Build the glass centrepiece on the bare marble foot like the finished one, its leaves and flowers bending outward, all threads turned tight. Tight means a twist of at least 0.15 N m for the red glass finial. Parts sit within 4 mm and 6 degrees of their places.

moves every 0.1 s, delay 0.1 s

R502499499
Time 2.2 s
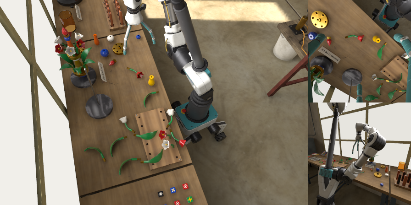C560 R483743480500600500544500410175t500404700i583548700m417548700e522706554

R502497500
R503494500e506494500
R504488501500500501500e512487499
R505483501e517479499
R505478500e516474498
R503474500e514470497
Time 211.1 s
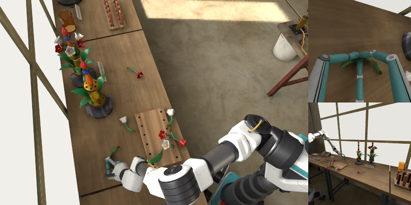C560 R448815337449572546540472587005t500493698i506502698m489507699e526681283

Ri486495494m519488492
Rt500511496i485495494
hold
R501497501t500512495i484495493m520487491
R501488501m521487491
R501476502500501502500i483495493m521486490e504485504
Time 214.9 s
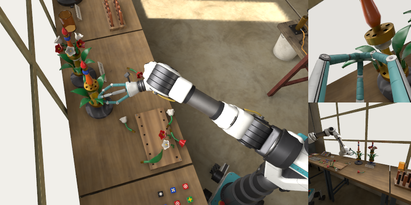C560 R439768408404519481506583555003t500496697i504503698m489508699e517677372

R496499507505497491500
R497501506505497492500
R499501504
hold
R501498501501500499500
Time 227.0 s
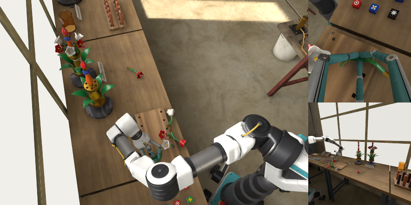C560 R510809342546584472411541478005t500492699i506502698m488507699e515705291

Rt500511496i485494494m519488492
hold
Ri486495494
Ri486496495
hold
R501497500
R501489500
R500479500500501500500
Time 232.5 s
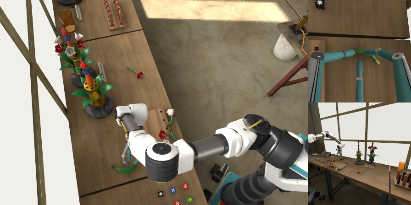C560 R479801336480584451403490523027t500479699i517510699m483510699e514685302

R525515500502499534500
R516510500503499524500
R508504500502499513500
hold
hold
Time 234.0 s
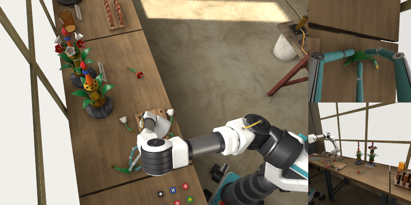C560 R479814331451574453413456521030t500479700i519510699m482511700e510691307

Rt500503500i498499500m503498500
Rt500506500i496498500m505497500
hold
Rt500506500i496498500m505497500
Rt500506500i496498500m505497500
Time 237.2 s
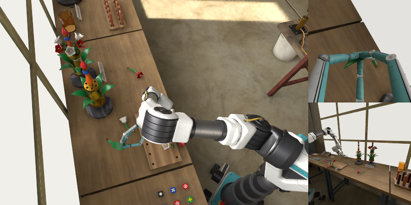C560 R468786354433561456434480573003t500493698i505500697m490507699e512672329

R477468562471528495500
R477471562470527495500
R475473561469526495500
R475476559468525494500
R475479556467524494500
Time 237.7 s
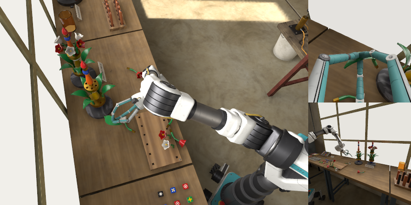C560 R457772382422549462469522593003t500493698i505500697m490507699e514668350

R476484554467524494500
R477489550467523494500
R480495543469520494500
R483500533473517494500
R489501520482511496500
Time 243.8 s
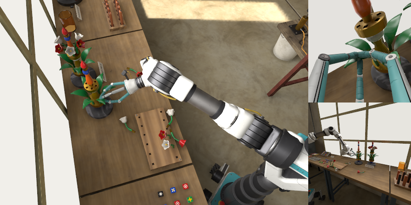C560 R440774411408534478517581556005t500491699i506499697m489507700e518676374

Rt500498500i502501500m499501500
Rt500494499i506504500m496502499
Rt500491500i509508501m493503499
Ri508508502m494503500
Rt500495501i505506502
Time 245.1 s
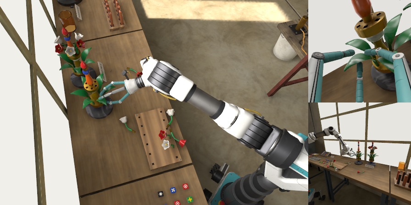C560 R440774412408534478517581556028t500480699i518510699m482511699e518676373

R536480515500505497500t500497500i503502500m497501500
R531473529500510494500t500493500i506504500m494503500
R524470544499513491500e504485491
R518473560497514485500i503502500
R517485569493513480500
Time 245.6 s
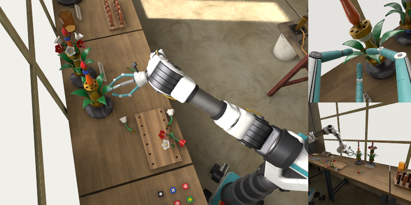C560 R453766422409540487527580554039t500474699i523513700m477513699e519670369

R518506570489512474500
R520527565486513470500
R524542558485516467500
R527547552486519466500
R531548548489523467500
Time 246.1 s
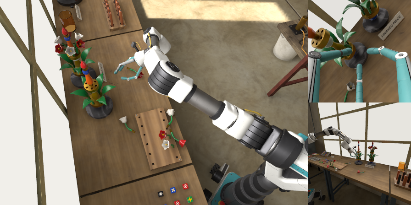C560 R462772450429570493564569534041t500473699i523514700m476514699e518678375

R533548545492526468500
R536545543494529470500
R537542541497531472500
R532538535499532475500
R523532526501529479500
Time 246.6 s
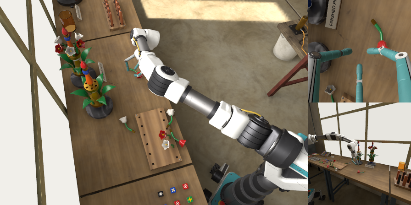C560 R478794470467594501594533496041t500473699i523514700m476514699e517696384

R513520515502520487500
R506508507502511493500
R503501501
hold
hold
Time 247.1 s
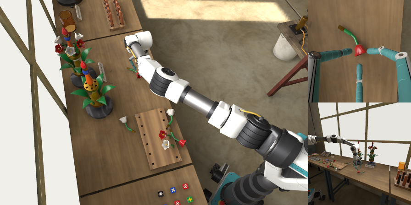C560 R485803478487599509594515470041t500473699i523514700m476514699e518704388

R501507499
R500516500
R499523501
R498525501501500501500
R499522500
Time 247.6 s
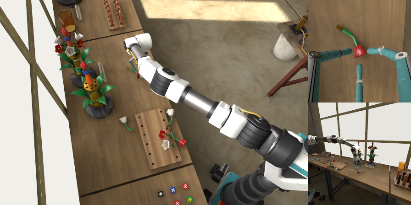C560 R485808478488599509594514470041t500473699i523514700m476514699e519706389

R500518500
R500511499
hold
hold
Rt500502500i498498500m502499500
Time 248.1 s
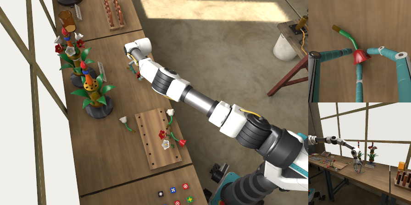C560 R484815479487599510594515470041t500473699i523514700m476514699e521709392

Rt500505500i496497500m504498500
Ri496497500
Rt500505500i496498500m504498500
Rt500505500i495498500m504498500
Rt500499500i499500500m504498500
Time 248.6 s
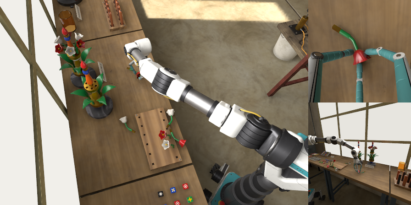C560 R484815479487599510594515470032t500478699i520511700m480512699e521709392

Rt500502499i496497499m504498499
Rt500508497i490493496m510494496
Rt500514496i483490494m515491494
Rt500515496i482490493m516491494
Rt500514496m515491495
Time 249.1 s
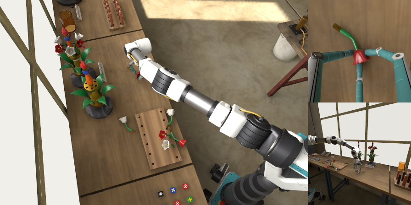C560 R484815479487599510594515470028t500479699i518510699m483510699e521709392

Ri484489494
Ri485488494
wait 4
R503499497
hold
hold
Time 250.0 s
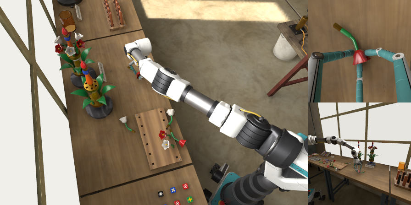C560 R484815479487599510594515470027t500480699i517510699m483510699e521709392

hold
Rt500513496i485487494
hold
R502497498
R502487498500499500500
R501476498500497501500
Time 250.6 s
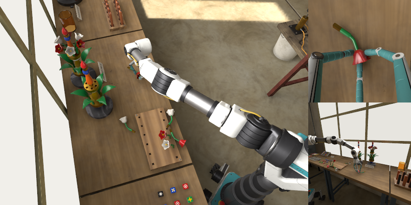C560 R484815479487599510594515470027t500479699i517510699m483510699e520709391

R500465496503486504500
R499459492506475508500i485488494m513490495e494477488
R496456489510466511500e492473484
R493455487512463512500e494471483
R492457486514463512500e496473486
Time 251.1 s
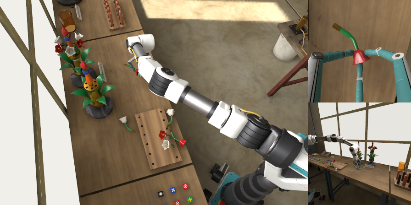C560 R482803477477597511597524493027t500479699i517510699m484510699e517700385

R490459485515463511500
R490460484517464511500
R489460484519464511500
R488461483521465511500i486487494m513490495
R488463482522466511500
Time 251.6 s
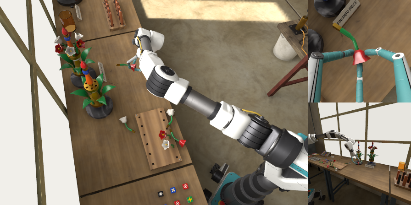C560 R477787472457589514583533544027t500479699i517510699m484510699e516686377

R487464482524467511500
R487465482525469510500
R487465482527470510500
R487466481528471510500
R487467481530472510500
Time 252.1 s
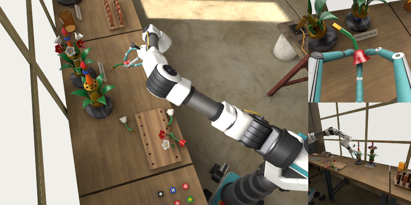C560 R469769464435574516542518589027t500479699i518509699m484510699e516676370

R486468481531474510500
R486469481533476510500e501492491
R485470480534477510500e500494491
R485471480535478509500
R485472481535480509500
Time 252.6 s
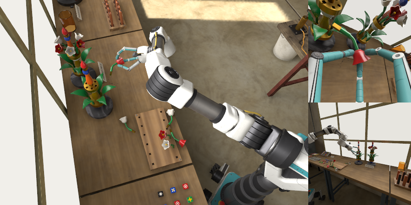C560 R461755456418555518506477597027t500479699i518509699m484510699e517670363

R485474480536482509500
R485475480537484509500i486487494m512489495
R484476480538485509500
R484478479539487509500
R483481479539489509500e492513490
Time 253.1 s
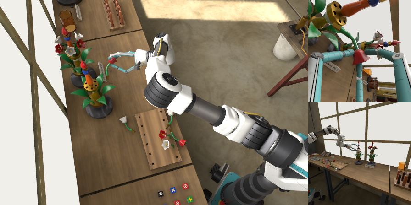C560 R453742448408533519490430571027t500479699i517509699m483509699e515670356

R483483479540491510500e492514491
R482486479540493510500e492516492
R482491479540495509500e491520493
R483497480536497508500
R485502482530498507500
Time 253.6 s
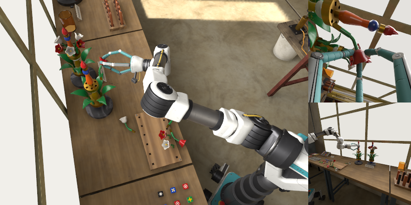C560 R445735439402509519495402519027t500479699i517509699m483509699e511675350

R491503488520499505500
hold
hold
hold
hold
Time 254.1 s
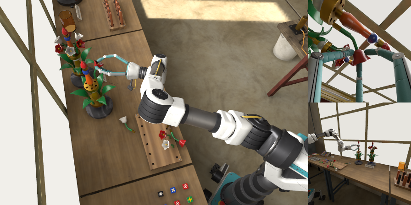C560 R440735434402497519501400490027t500479699i517509699m483509699e509680348

Ri487487494m511491495
hold
R501498502
hold
hold
hold
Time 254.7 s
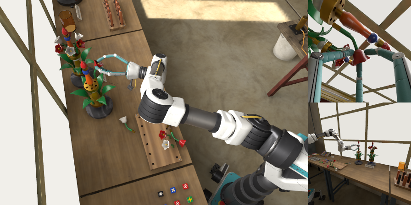C560 R440735434402497519501400490027t500478699i518509699m483509698e509680348

hold
R499502497
R496504495499500501500
R496504495
hold
hold
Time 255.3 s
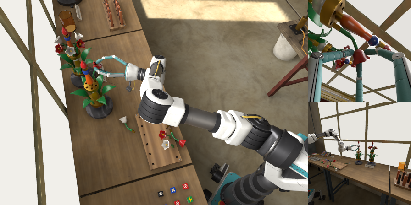C560 R438736433402497519502400491027t500478699i518509699m483509698e509681348

Ri487487495m510490496
hold
hold
hold
R501499501499500499500
R501501501
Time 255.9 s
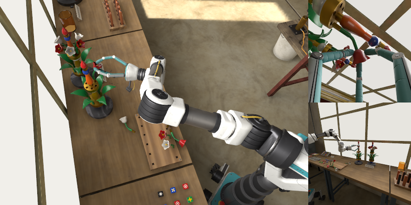C560 R438736433402497519502400491027t500478699i517508699m483508699e509681348

R501502500
R502504500
R502504500
R502503500
hold
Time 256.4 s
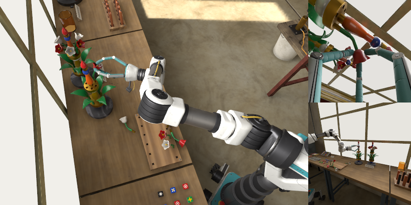C560 R438738433402498519501400492027t500478699i517508699m483508699e509681349

hold
hold
R502501500
R503503500501499501500
R503505500m509491497
R503505500e500506513
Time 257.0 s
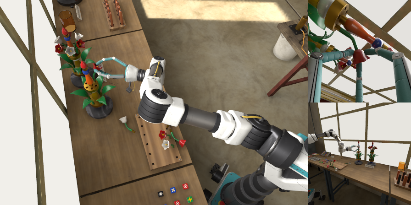C560 R438739433402498519501400492027t500478699i518508699m483508699e509682349

hold
R502500500500500501500t500511497i491490496m507493497
R502499500t500504499i497497499m502498499
Rt500499500i501500500m499500500
Rt500499500i501501500m499501500
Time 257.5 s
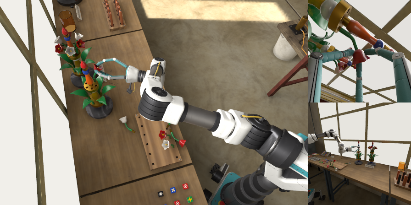C560 R439741433402496518502400491028t500478699i518508699m483508699e509683351

Rt500499500i502501500m498501500
Rt500498500i502501500m498501500
Rt500496500i505503500m495503500
Rt500495500i504503500m496503500
Ri503503500m496503500
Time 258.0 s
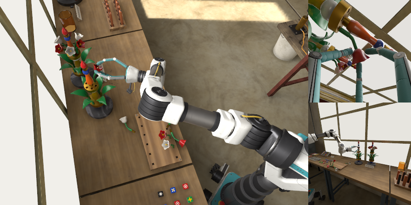C560 R439741433402496518502400491036t500474699i521510699m480510699e509683351

Rt500499500
Rt500502500
Rt500502500i500501500m500501500
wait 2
R513499498
R525499496
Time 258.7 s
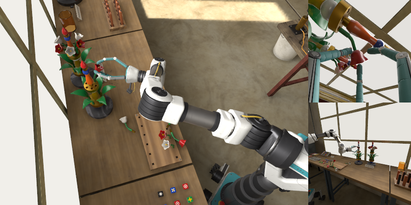C560 R439741433402496518503400491042t500472699i524514699m476514699e509683351

R536500494495499498500
R539502492489498497500i499500500
R537507491478497494500t500505499i494496499m506497499e504491507
R532513490470497492500t500499500i500499500m500500501e506487510
R526517490464498490500t500500501i501500500
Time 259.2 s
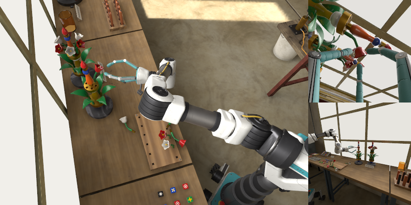C560 R452743430401503516498400507037t500475699i521512699m478513699e509681351

R522521490462499488500t500498501m497501501
R519523490461501488500
R517525489462502487500
R515525489462503487500
R513526489463504486500
